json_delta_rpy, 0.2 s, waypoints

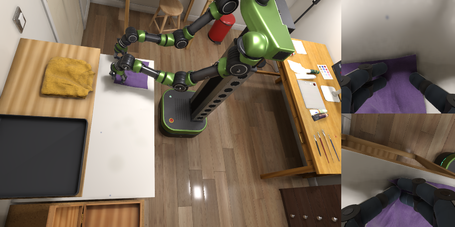R 668 -99 816, -4 -1 -100, -93 -37 4, 0, tips 0 -6 141, 12 8 144, -12 8 145. L 674 83 825, -7 2 -100, 93 -35 -7, 31, tips 0 24 145, 12 -24 146, -12 -23 147. Base. Camera 644 854 2041, -24 -40 -89, -97 3 25

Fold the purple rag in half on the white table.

{"right": {"position": {"x": 0.0, "y": -0.1, "z": -0.4}, "rotation": {"roll": 0.0, "pitch": 0.2, "yaw": -0.5}, "thumb": {"thumb_x": 0.0, "thumb_y": 20.1, "thumb_z": -11.8}, "index": {"index_x": 0.0, "index_y": -17.2, "index_z": -8.8}, "middle": {"middle_x": 0.0, "middle_y": -17.5, "middle_z": -8.5}}, "left": {"position": {"x": 0.1, "y": 0.3, "z": -5.9}, "grip": 0.25, "thumb": {"thumb_x": 0.0, "thumb_y": 1.1, "thumb_z": -0.2}, "index": {"index_x": 0.0, "index_y": -0.1, "index_z": -0.1}, "middle": {"middle_x": 0.0, "middle_y": 0.1, "middle_z": 0.1}}, "base": {"forward": -0.2, "left": -0.6, "turn_left": 0.0}}
